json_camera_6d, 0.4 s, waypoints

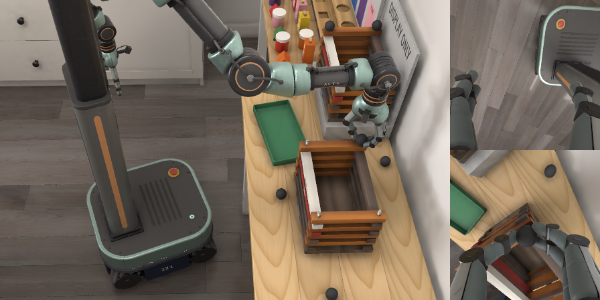R 363 -32 1413, -1 64 77, 87 39 -31, 19, tips 0 -18 145, 12 17 146, -12 19 146. L -416 -267 1994, -1 64 77, 36 72 -59, 126, tips 0 75 145, 12 -74 147, -12 -74 147. Base. Camera 2044, 1 -64 -77
{"right": {"position": [0.363, -0.032, 1.413], "rotation": [0.500, -0.664, 0.556, 0.866, 0.390, -0.313], "gripper": 0.019, "thumb": [0.000, -0.018, 0.145], "index": [0.012, 0.017, 0.146], "middle": [-0.012, 0.019, 0.146]}, "left": {"position": [-0.416, -0.267, 1.994], "rotation": [0.931, -0.275, 0.239, 0.364, 0.720, -0.591], "gripper": 0.126, "thumb": [0.000, 0.075, 0.145], "index": [0.012, -0.074, 0.147], "middle": [-0.012, -0.074, 0.147]}, "base": [0.000, 0.000, 0.000]}

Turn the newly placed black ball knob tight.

{"right": {"position": [0.365, -0.033, 1.413], "rotation": [0.995, -0.069, 0.067, 0.096, 0.768, -0.633], "gripper": 0.004, "thumb": [0.000, 0.011, 0.129], "index": [0.012, -0.003, 0.138], "middle": [-0.012, -0.004, 0.137]}, "left": {"position": [-0.416, -0.267, 1.993], "rotation": [0.931, -0.276, 0.238, 0.364, 0.719, -0.592], "gripper": 0.126, "thumb": [0.000, 0.075, 0.145], "index": [0.012, -0.074, 0.147], "middle": [-0.012, -0.074, 0.147]}, "base": [0.000, 0.000, 0.000]}
